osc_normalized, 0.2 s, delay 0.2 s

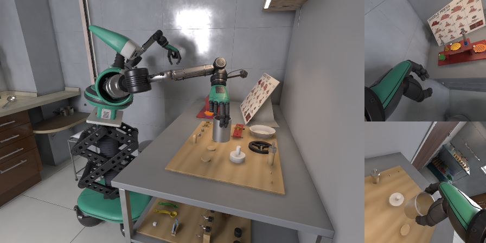R 509 -606 172, 1 0 -100, -27 -96 0, 64, tips 15 8 125, 24 87 126, 6 87 125, -10 43 56, -22 42 51. L 468 239 329, 6 0 -100, -100 0 -6, 28, tips 16 -25 124, 24 -68 126, 6 -68 125, -10 -40 66, -22 -39 59. Base. Camera 197 -1314 447, 19 92 -35, 98 -21 0

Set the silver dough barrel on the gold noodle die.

[0.107, 0.264, 0.100, 0.002, 0.003, 0.163, -0.03, 0.000, 0.000, 0.000, 0.000, 0.000, 0.000, 0.000, 0.000, 0.000, 0.000, 0.000, 0.000, 0.000, 0.000, 0.000, 0.000, 0.000, 0.000, 0.000, 0.000, 0.000, 0.41, 0.000, 0.000, 0.000, 0.000, 0.000, 0.000, 0.000, 0.000, 0.000, 0.000, 0.000, 0.000, 0.000, 0.000, 0.000, 0.000, 0.000, 0.000]
